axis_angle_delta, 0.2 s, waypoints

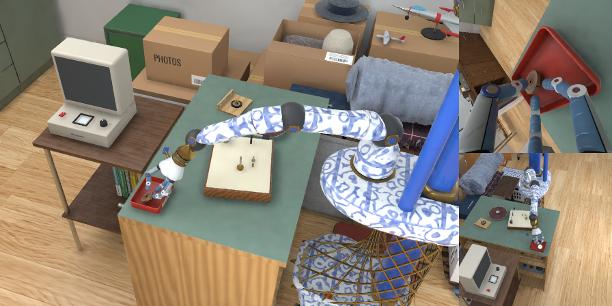R 774 307 885, 50 37 -78, -83 -7 -56, 28, tips 0 -22 146, 19 11 146, -19 11 147. Base. Camera 227 1250 2070, 21 -70 -68, -95 -31 3

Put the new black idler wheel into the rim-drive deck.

position: -1.6 -1.2 2.4; rotation: -0.13 0.99 -0.05 0.2; gripper: 2.9; thumb: 0.0 0.0 0.0; index: 0.0 0.0 0.0; middle: 0.0 0.0 0.0
base: 0.0 0.0 0.0
